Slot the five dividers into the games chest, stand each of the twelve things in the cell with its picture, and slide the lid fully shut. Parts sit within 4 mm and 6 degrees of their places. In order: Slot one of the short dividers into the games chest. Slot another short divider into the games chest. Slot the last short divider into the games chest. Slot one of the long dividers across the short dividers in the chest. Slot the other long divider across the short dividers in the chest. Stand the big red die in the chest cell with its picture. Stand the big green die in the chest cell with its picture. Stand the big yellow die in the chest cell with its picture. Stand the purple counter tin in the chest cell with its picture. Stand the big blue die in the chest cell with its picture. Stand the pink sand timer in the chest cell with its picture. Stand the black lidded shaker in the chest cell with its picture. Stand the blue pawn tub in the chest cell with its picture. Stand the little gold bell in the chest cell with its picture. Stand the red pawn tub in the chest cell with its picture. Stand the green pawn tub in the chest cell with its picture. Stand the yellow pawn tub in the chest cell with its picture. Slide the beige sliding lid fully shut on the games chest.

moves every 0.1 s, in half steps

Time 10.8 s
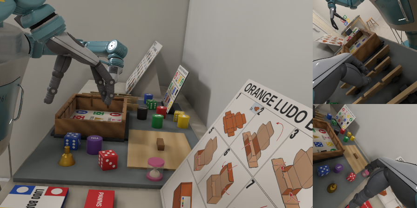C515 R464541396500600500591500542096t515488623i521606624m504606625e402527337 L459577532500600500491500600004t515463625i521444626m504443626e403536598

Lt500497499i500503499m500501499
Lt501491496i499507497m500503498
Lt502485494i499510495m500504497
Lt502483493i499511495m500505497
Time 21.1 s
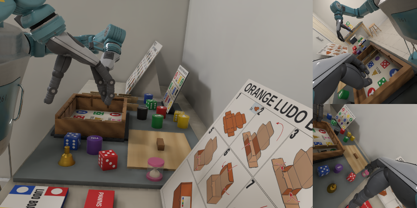C515 R464541396500600500591500542096t515488623i521606624m504606625e402527337 L459559501499600494494506600012t516467624i521439625m504439625e424530584

L499500607506498499500e439502551
L499502607506498499500
L499506604506498499500
L500512597506498499500
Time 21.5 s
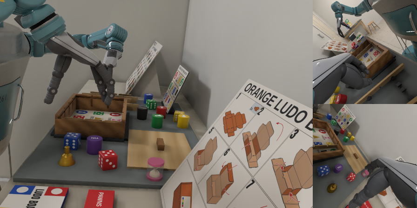C515 R464541396500600500591500542096t515488623i521606624m504606625e402527337 L458560523500600497492503600012t516467624i521439625m504439625e411531594

L499518591504498501500
L500530584504498501500
L500540574504500501500
L500550548504500501500
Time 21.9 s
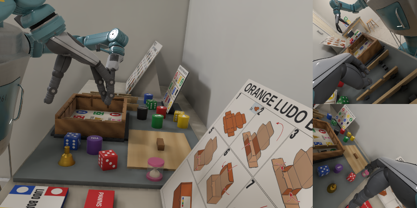C515 R464541396500600500591500542096t515488623i521606624m504606625e402527337 L458567540499600500491500600012t516467624i521439625m504439625e401533599

L499552524e481506508
L501544508
L500534503
L500524500
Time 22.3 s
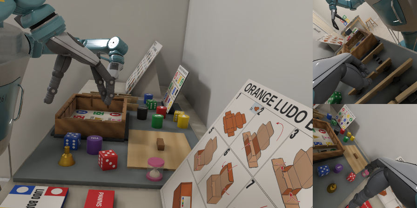C515 R464541396500600500591500542096t515488623i521606624m504606625e402527337 L458575542499600500491500600012t516467624i521439625m504439625e398535600

L500516500
L500508500
hold
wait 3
Lt500495500i500505500m500505500
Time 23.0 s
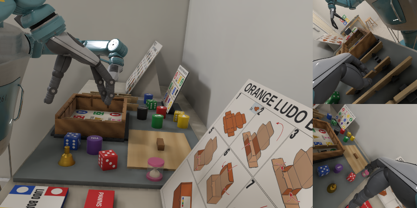C515 R464541396500600500591500542096t515488623i521606624m504606625e402527337 L458577542499600501491499600012t516467624i521439625m504439625e398535600

hold
Li500505500m500505500
Lt500496500i500505500m500505500
Lt500499500i500501500m500501500
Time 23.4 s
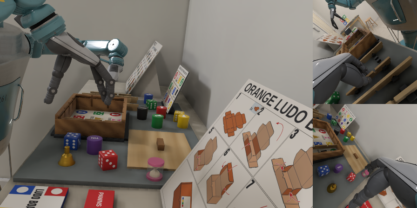C515 R464541396500600500591500542096t515488623i521606624m504606625e402527337 L458577542499600500491499600004t516463625i521444626m504444626e398535600

Lt500493497i500504498m500502498
L500502500t501487495i499508496m500504497
Lt501484494i499510496m500506497
hold
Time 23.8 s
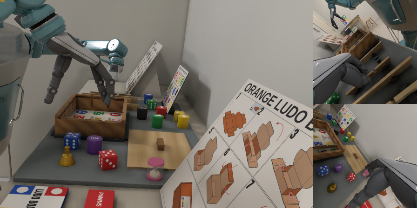C515 R464541396500600500591500542096t515488623i521606624m504606625e402527337 L458577542499600501491499600001t515461624i521444625m504444625e398535600

hold
Lt503486495
hold
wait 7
L500478500
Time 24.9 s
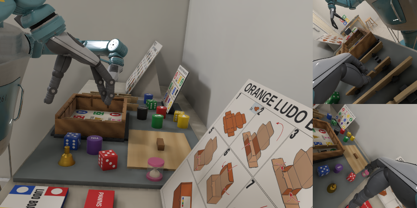C515 R464541396500600500591500542096t515488623i521606624m504606625e402527337 L458577542499600501492499600001t516460624i521445625m504444625e398535600

L500454497
L500438487
L499436469
L499444433
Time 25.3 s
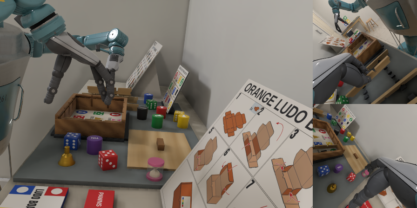C515 R464541396500600500591500542096t515488623i521606624m504606625e402527337 L458564537499600501491499600001t516461624i521444625m504445625e401533599

L499456405500502500500e554482474
L499470389e564482464
L500478385500502500500e569484458
L500484385500502500500e570484451
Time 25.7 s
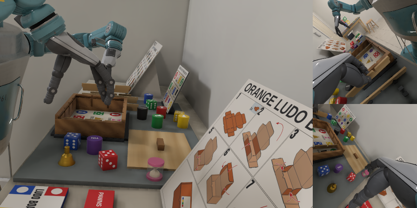C515 R464541396500600500591500542096t515488623i521606624m504606625e402527337 L458558514499600501493499600001t516460624i521444625m504445625e414529592

L501486386
L499488389498502499500
L499492392498504499500
L501494396
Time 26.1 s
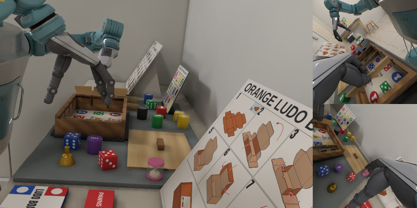C515 R464541396500600500591500541096t515488623i521606624m504606625e402527337 L458556491500600501495499600001t516460624i521444625m504445625e428526579

L499496402e549484435
L498504425e535486446
L499514450500502500500
L500516474
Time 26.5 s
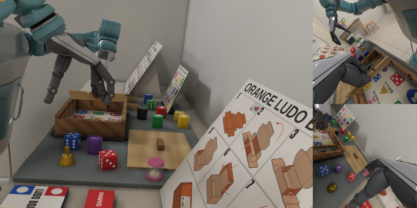C515 R464541396500600500591500542096t515488623i521606624m504606625e402527337 L458557477500600502496498600001t516460624i521444625m504445625e436524567

L499516492
hold
hold
hold
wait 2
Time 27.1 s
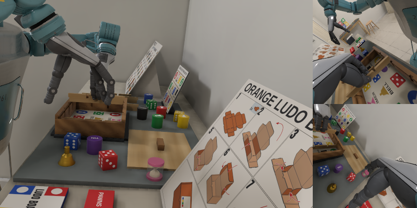C515 R464541396500600500591500542096t515488623i521606624m504606625e402527337 L458559476500600501496499600001t516460624i521444625m504445625e437525566

L502518501496502502500
L502532501492504504500
L500526503
L499510502
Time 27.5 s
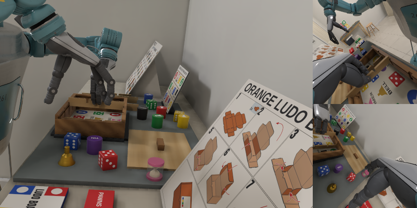C515 R464541396500600500591500542096t515488623i521606624m504606625e402527337 L458563477498600498498502600001t516460624i521444625m504445625e436529568

L499504502
L500506503
hold
hold
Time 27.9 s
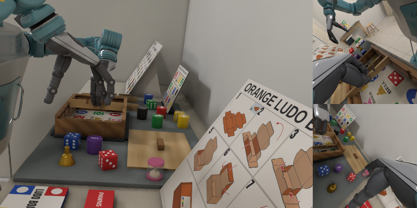C515 R464541396500600500591500542096t515488623i521606624m504606625e402527337 L458564477498600498498502600001t516460624i521444625m504445625e436530568

L500502500
L500502497
hold
L501502496
